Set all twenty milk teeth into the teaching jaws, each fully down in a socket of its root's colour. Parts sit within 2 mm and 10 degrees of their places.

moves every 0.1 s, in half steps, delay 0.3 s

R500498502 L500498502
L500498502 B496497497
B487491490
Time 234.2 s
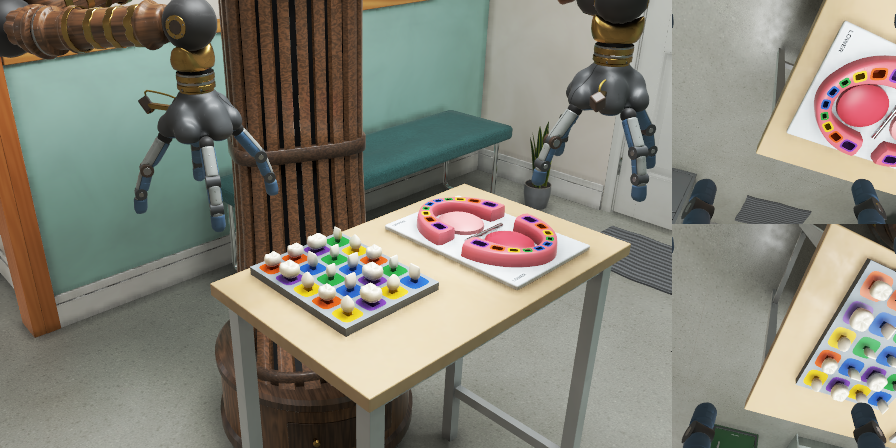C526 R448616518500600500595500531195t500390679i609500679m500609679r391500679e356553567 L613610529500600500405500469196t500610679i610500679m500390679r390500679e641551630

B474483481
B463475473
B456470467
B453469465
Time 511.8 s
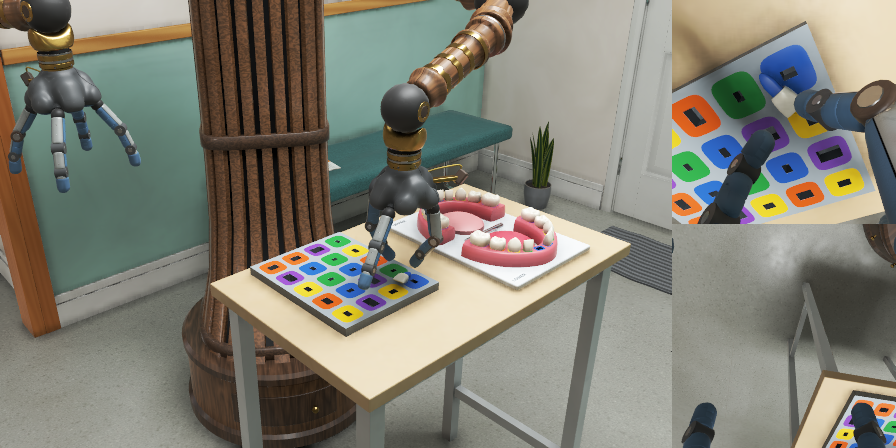C526 R378616561500600500599500514195t500390679i609500679m500609679r391500679e300553630 L532655535501600501585500447030t500525679i646500657m500475679r354500657e586552617

L502524502500496500500
L500530502
L500530502
L500526502
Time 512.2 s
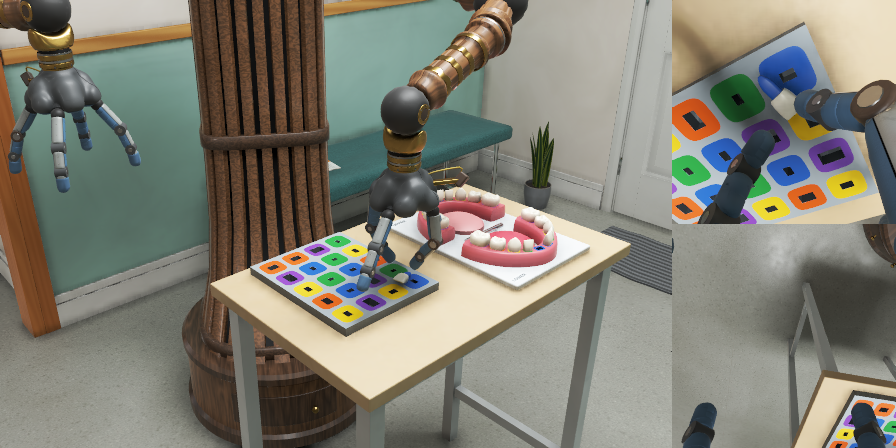C526 R378616561500600500599500514195t500390679i609500679m500609679r391500679e300553630 L532657535501600502585500447030t500525679i646500657m500475679r354500657e586553617

L502520502
L502512504
L502508504
hold
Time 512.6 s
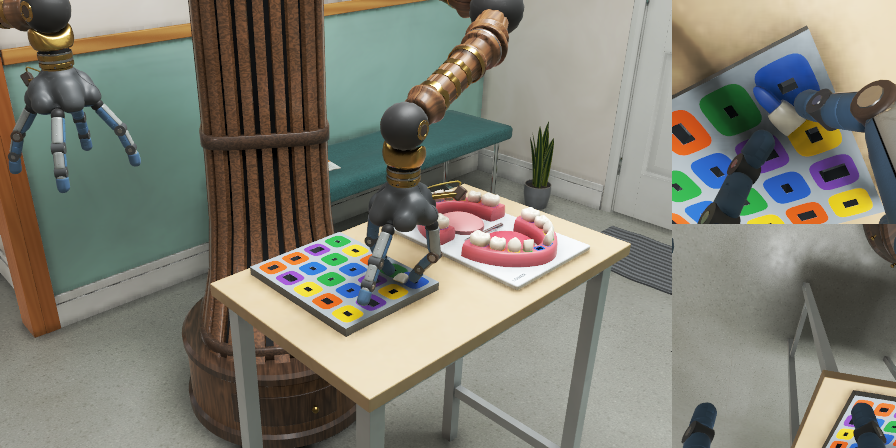C526 R378616561500600500599500514195t500390679i609500679m500609679r391500679e300553630 L532663534501600502585500448030t500525679i646500657m500475679r354500657e584557617

hold
L500498502
hold
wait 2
Lt500495500m500505500
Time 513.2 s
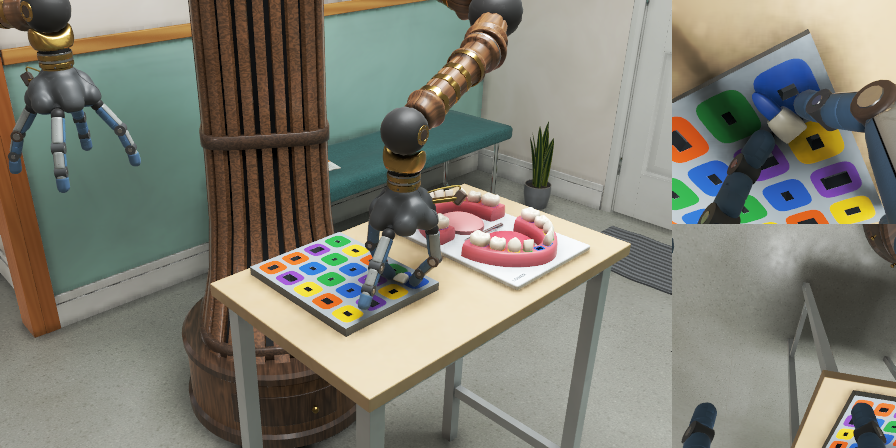C526 R378616561500600500599500514195t500390679i609500679m500609679r391500679e300553630 L532665534501600502585500448030t500525679i646500657m500475679r354500657e584559617

hold
Lt500494500m500505500
Lt500495500m500505500
Lt500495500m500505500
Lt500498498m500503498r501500501
Lt500496497i495500504m500507496r506500505
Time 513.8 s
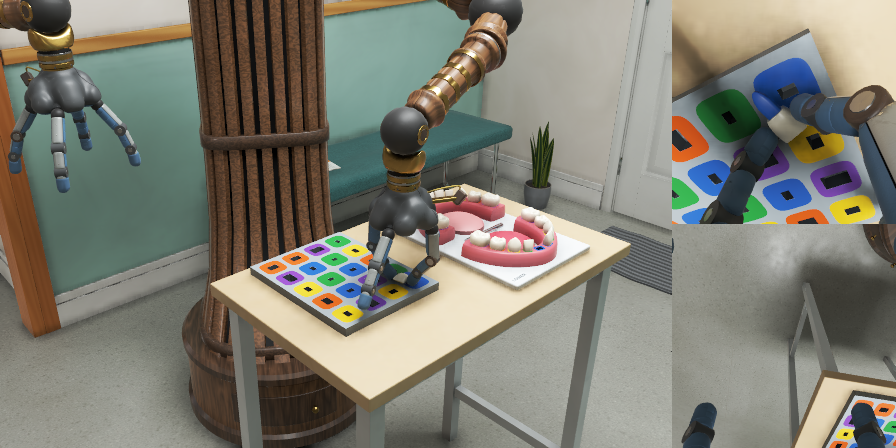C526 R378616561500600500599500514195t500390679i609500679m500609679r391500679e300553630 L532665534501600502585500448021t500520679i646500657m500479679r354500657e584559617

Li493500506r507500506
Lt500495498i492500506m500508497r508500506
Li492500506r508500506
Lt500495498i492500506r508500506
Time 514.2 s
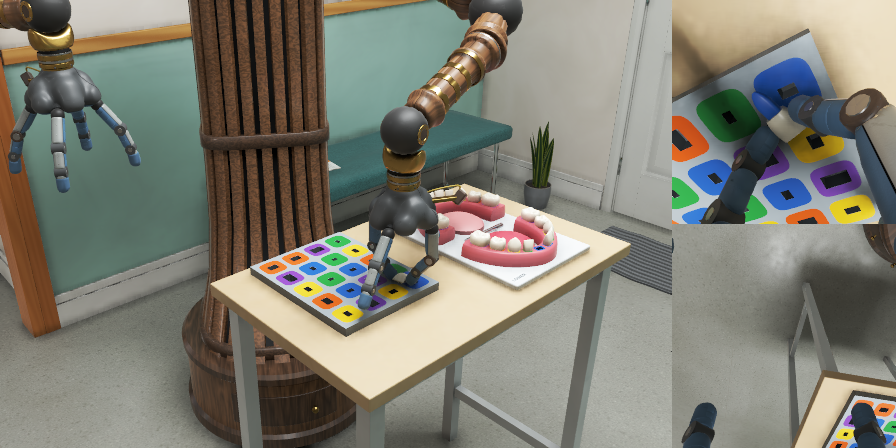C526 R378616561500600500599500514195t500390679i609500679m500609679r391500679e300553630 L532665535501600502585500448018t500518679i645500658m500480679r355500659e584559617

Li492500505m500507496r508500505
Li492500505r508500505
L502496502
L502494502
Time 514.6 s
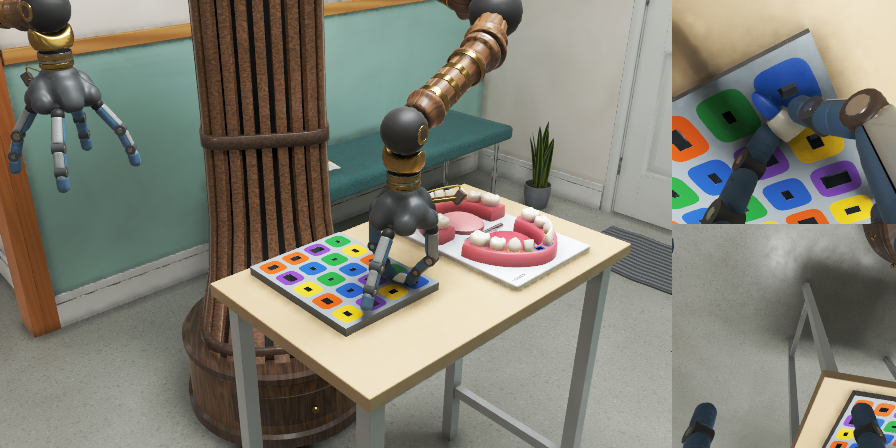C526 R378616561500600500599500514195t500390679i609500679m500609679r391500679e300553630 L532664535501600502585500448017t500518679i635500666m500481680r365500666e584558617

L502490500
L507490495
L514490486
L522494479
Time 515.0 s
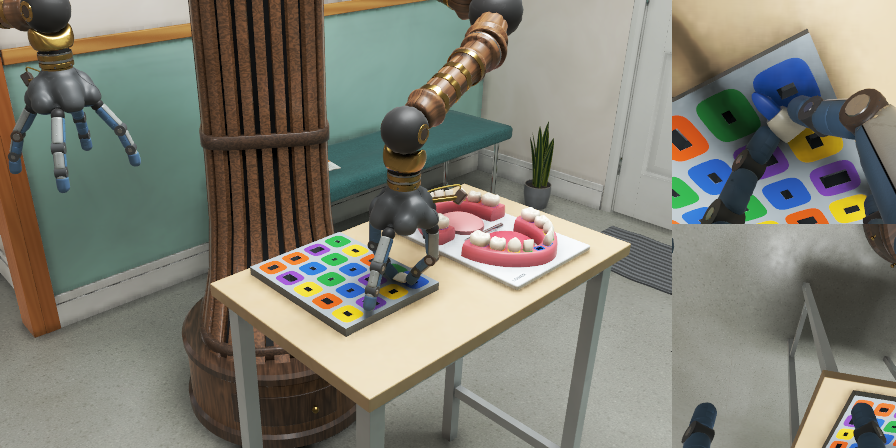C526 R378616561500600500599500514195t500390679i609500679m500609679r391500679e300553630 L532664534501600502585500448018t500518679i628500671m500481679r373500671e584558617

L525500475e484498488
L520506479e482502488
L511510489e485508492
L506508497e489508495
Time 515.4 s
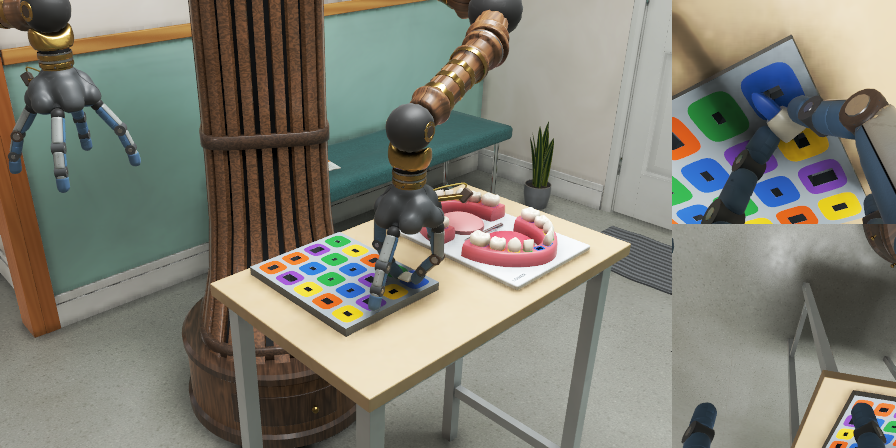C526 R378616561500600500599500514195t500390679i609500679m500609679r391500679e300553630 L536663530501600502585500448018t500518679i628500671m500481679r373500671e583557616

L504502500498500500500e494504497
hold
hold
Lt500496498i499500501m500506497
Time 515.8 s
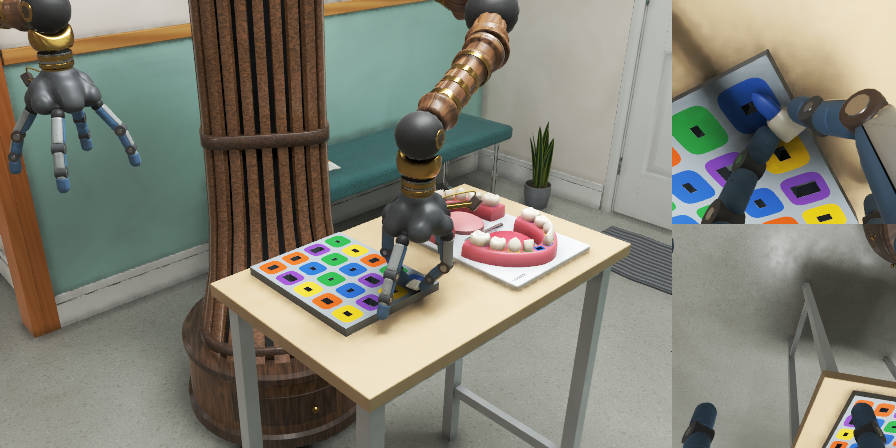C526 R378616561500600500599500514195t500390679i609500679m500609679r391500679e300553630 L538665528501600502585500448018t500518679i628500671m500481679r373500671e581558615

Lt500499499i499500500m500502499
L500500502t500501500i500500499m500499500
Lt500501500i501500499m500499500
Lt500502500m500498500
Lt500502500i501500500m500497500
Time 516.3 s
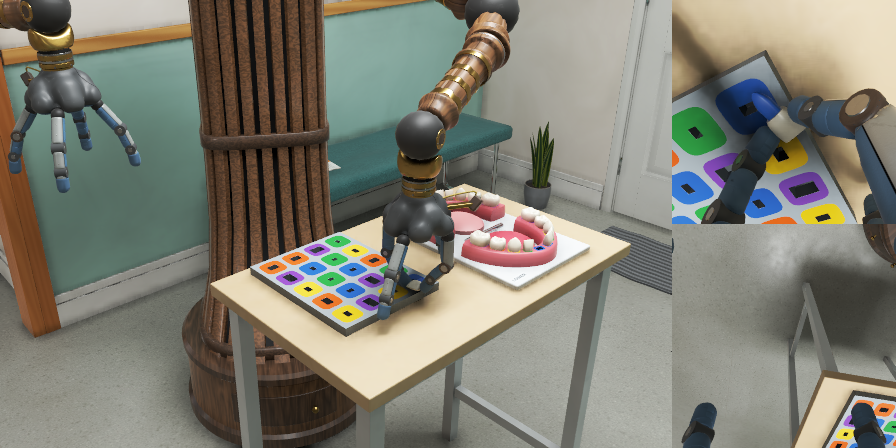C526 R378616561500600500599500514195t500390679i609500679m500609679r391500679e300553630 L538665528501600501585500448018t500518679i627500671m500481679r373500671e581558615

Lt500504500m500496500
Lt500503500m500496500
Lm500496500
hold
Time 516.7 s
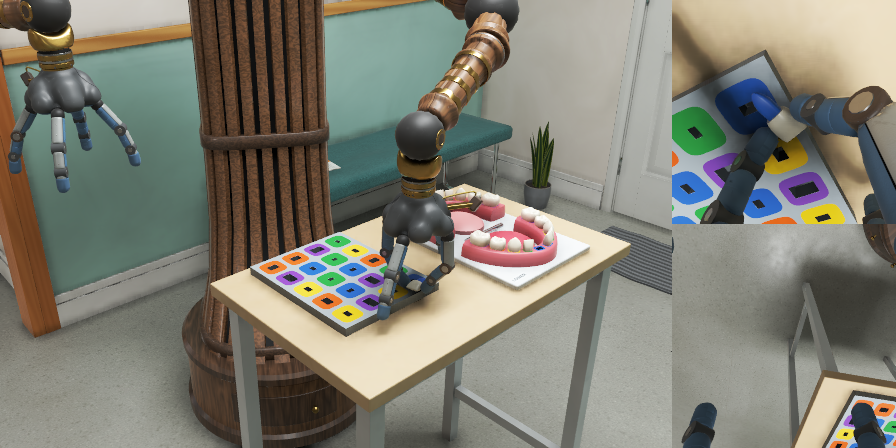C526 R378616561500600500599500514195t500390679i609500679m500609679r391500679e300553630 L538665528501600501585500448022t500520679i628500670m500479679r373500671e581558615

Lm500499500
Lm500501500
hold
hold
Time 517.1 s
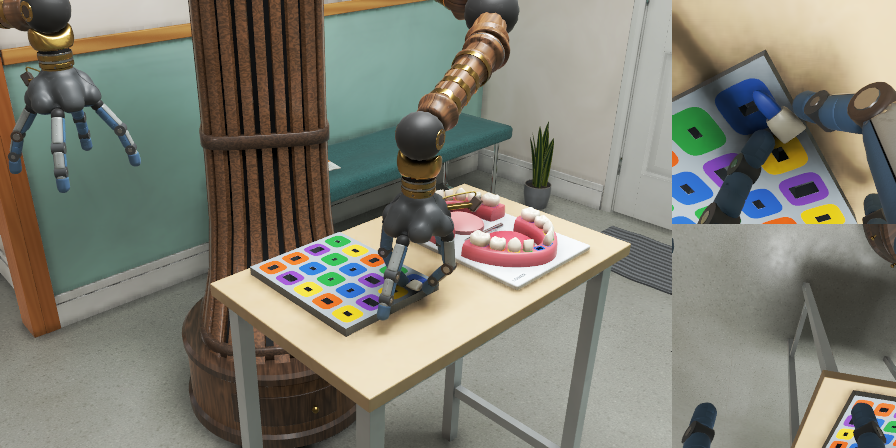C526 R378616561500600500599500514195t500390679i609500679m500609679r391500679e300553630 L538665528501600501585500448029t500523679i628500670m500475679r373500671e581558615

L502498502506502503500
L502500500515504506500
L501502496519504508500i508500495m500501500r491500494
L500502496519504510500i512500492r487500491
L500502498519504510500i513500491r487500491
L500502500515504506500i510500492r490500492
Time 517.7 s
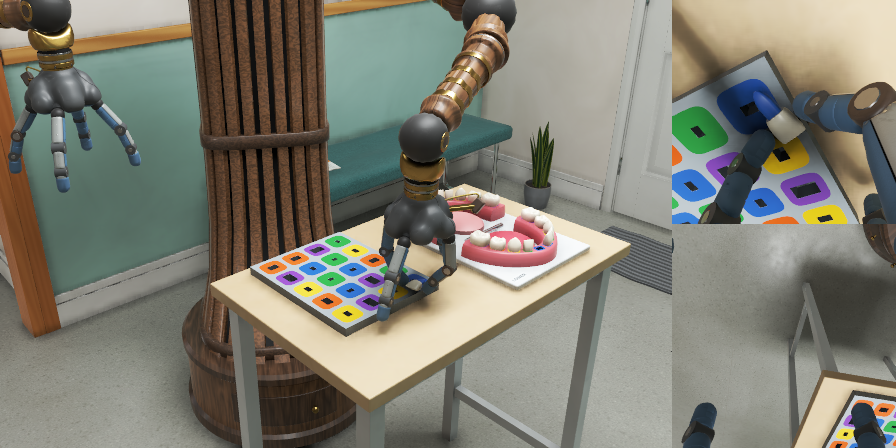C526 R378616561500600500599500514195t500390679i609500679m500609679r391500679e300553630 L538665527498600509584507447028t500523679i628500670m500476679r373500671e576560612

L500500502506504503500i507500494r493500495
L502498504502502502500r495500496
hold
hold
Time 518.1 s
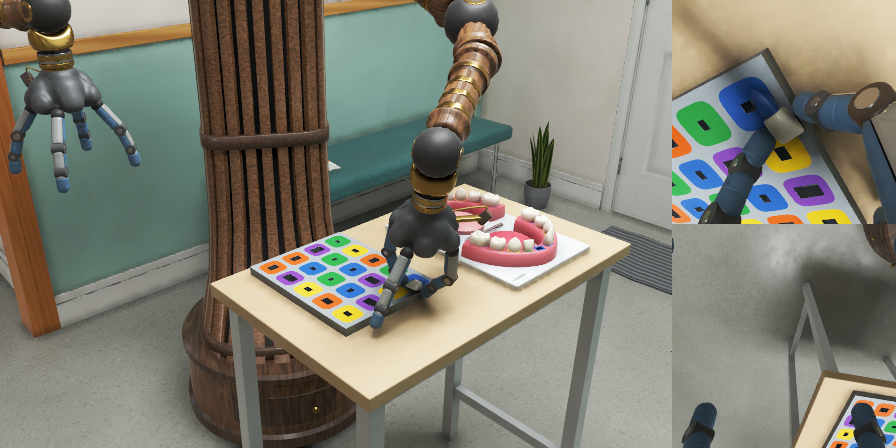C526 R378616561500600500599500514195t500390679i609500679m500609679r391500679e300553630 L537666527492598521582518446027t500523679i641500661m500476679r359500662e569562608

L500500502498504500500t500496500m500503500
L500500502498508500500t500494500m500505500
Lt500494500m500505500
Lt500494500m500505500
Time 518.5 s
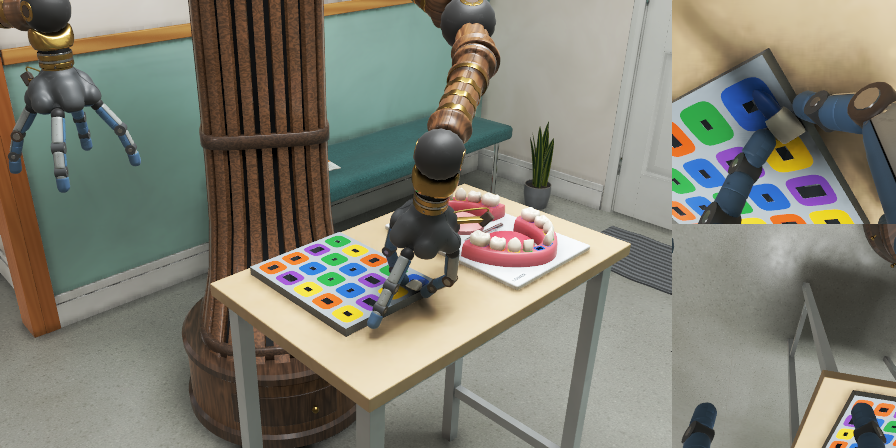C526 R378616561500600500599500514195t500390679i609500679m500609679r391500679e300553630 L537666527492597522581519445027t500523679i645500658m500476679r354500658e569562608

Lt500497498m500504498
Lt500495497i495500504m500507496r505500504
Li493500506r507500506
L502500502500500500500t500494497i492500506m500509496r508500506
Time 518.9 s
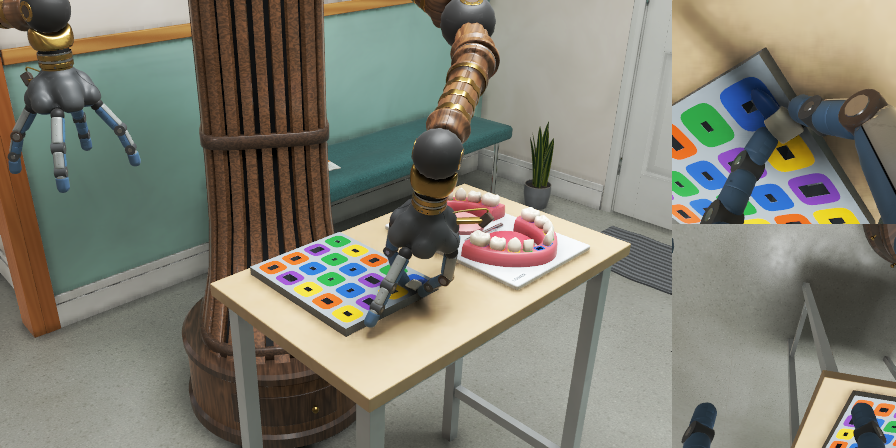C526 R378616561500600500599500514195t500390679i609500679m500609679r391500679e300553630 L537665527492597522579519442019t500518680i645500658m500479680r354500658e568562608

Li492500506m500508497r508500506
Lt500495498i492500506r508500506
L500498504i493500505r508500505
L500496504i493500505r507500505
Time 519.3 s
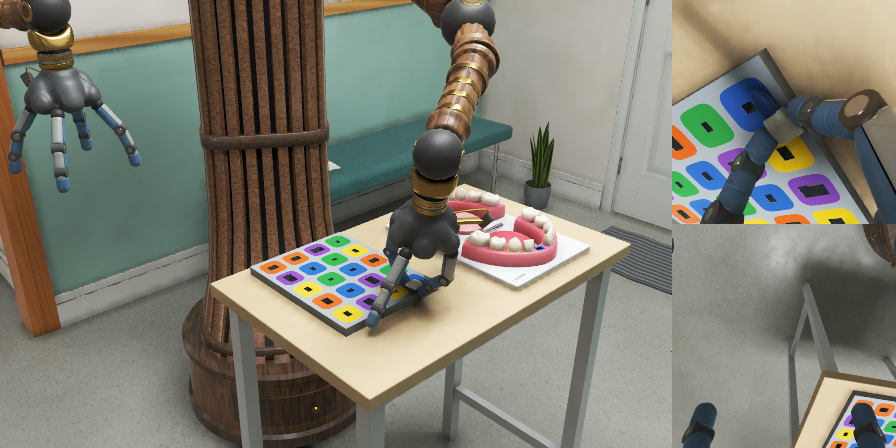C526 R378616561500600500599500514195t500390679i609500679m500609679r391500679e300553630 L537666527492597522579519442018t500517679i638500664m500479679r362500664e568562607

L502490504
L502484502i496500502m500508496r503500502
L500476502
L500474504500498500500e499484492
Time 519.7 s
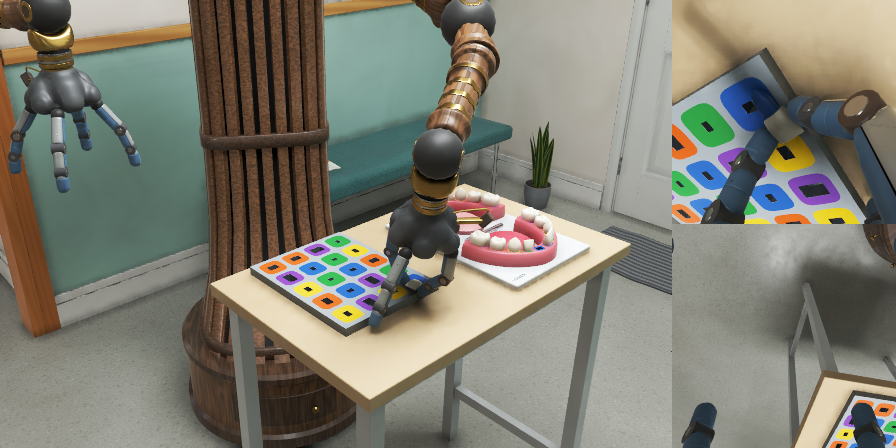C526 R378616561500600500599500514195t500390679i609500679m500609679r391500679e300553630 L537665527492597522579519442018t500517680i631500669m500480680r370500670e568562608

L502476502498490500500
L502480500498482500500
L501484496498474498500
L501490494496468499500
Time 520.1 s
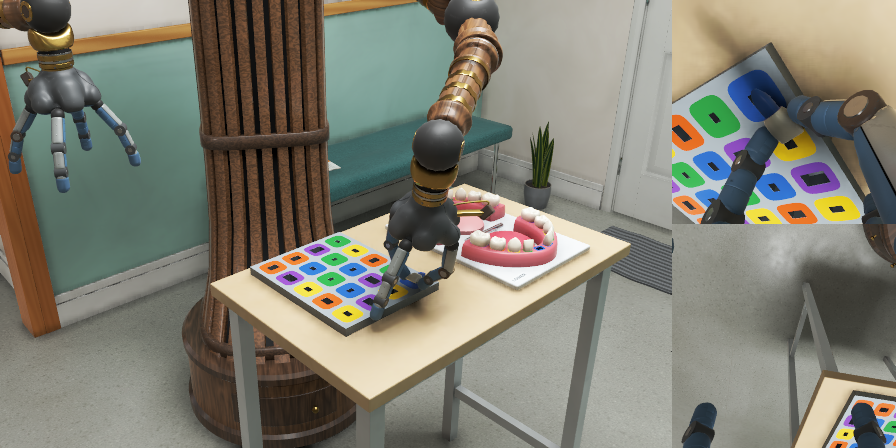C526 R378616561500600500599500514195t500390679i609500679m500609679r391500679e300553630 L537661527492597522580519443018t500517680i626500671m500480679r373500672e570559608

L501494490496466497500
L500494488496466497500
L499494488496468497500
L500496488496468497500e495496495
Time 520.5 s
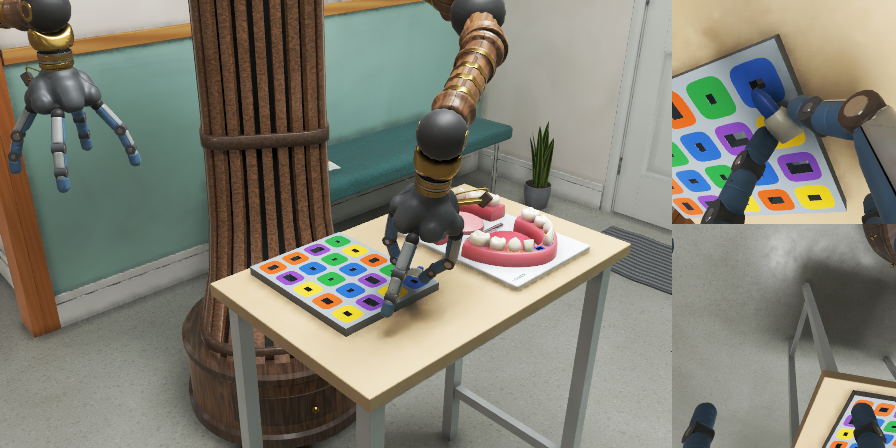C526 R378616561500600500599500514195t500390679i609500679m500609679r391500679e300553630 L537658526490598518589517459018t500517680i626500671m500480679r373500672e574558609

L500498488496466497500
L500496488498466496500
L501498490498468496500
L500498488497468494500
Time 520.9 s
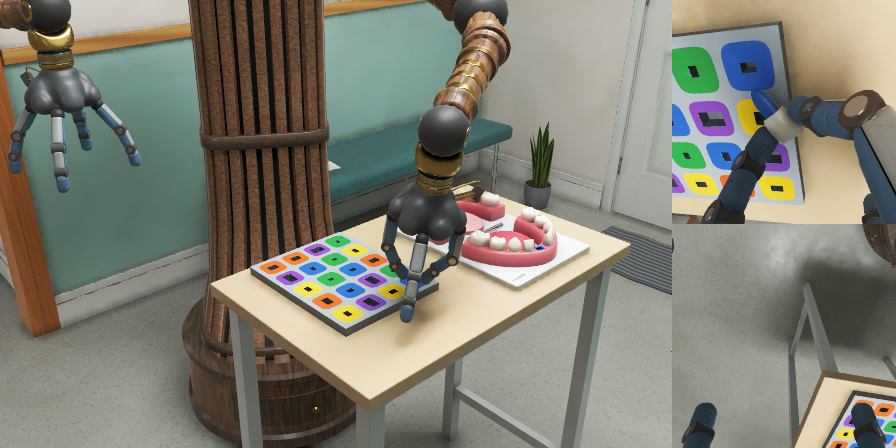C526 R378616561500600500599500514195t500390679i609500679m500609679r391500679e300553630 L537657522489599511598513486018t500517680i626500671m500480679r373500672e575557610

L500498488497466494500
L498498486497466494500e482498488
L499498488497468494500e482496486
L499498488497468494500e480500484
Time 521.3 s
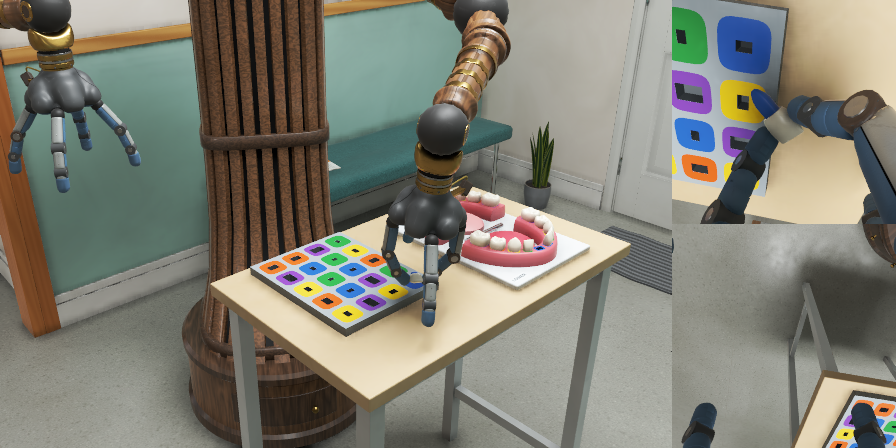C526 R378616561500600500599500514195t500390679i609500679m500609679r391500679e300553630 L537657518491599507599509511018t500517680i626500671m500480679r373500672e574557610

L500500488500466496500e478502487
L500500488500466496500
L500500488499468494500
L500500488499468494500
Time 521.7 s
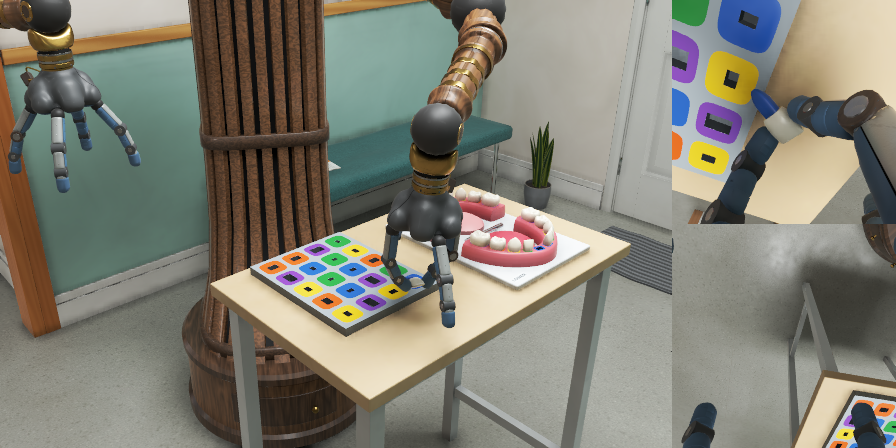C526 R378616561500600500599500514195t500390679i609500679m500609679r391500679e300553630 L537657515493600504594505533018t500517680i626500671m500480679r373500672e573556608

L500504488500472496500
L501506492500478496500
L500504496500488498500
hold
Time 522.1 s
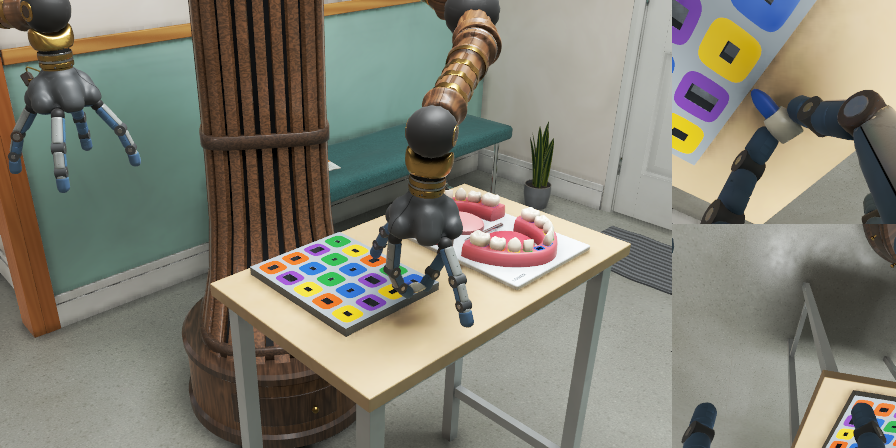C526 R378616561500600500599500514195t500390679i609500679m500609679r391500679e300553630 L537658512496600503583502556018t500517680i626500671m500480679r373500672e569556606

hold
hold
L500514504500500500500
L500530504502500502500
